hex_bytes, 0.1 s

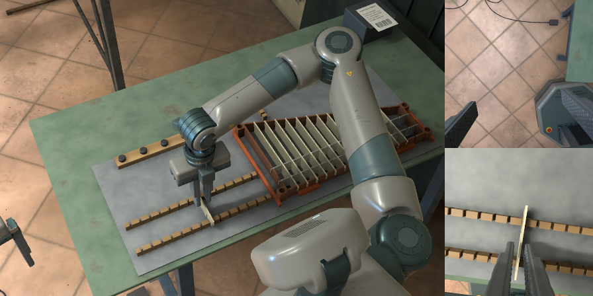R -50 1188 775, 0 100 0, 90 0 44, 16. L -428 1019 483, 0 100 0, 79 0 62, 128. Base. Camera 1257, 0 79 62, 100 0 0

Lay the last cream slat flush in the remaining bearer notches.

80280C805800800800E06800800800800800800000800800800
